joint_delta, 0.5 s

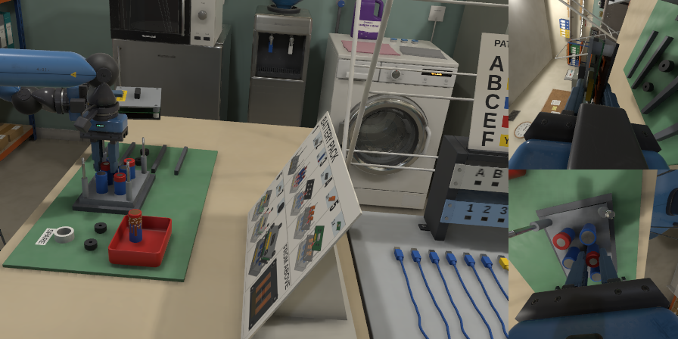R joints -28 21 65 0 -85 -62, 500 5 880, 0 0 -100, -100 0 0, 25. L joints -15 -20 83 -132 -37 49, 471 214 963, 98 20 -1, 0 0 -100, 34. Torso joints 830. Base. Camera 863 -1061 1414, -2 90 -43, 100 5 7

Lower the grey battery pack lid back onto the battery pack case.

R500501485500515500515 L499501498495495504466 B500500500
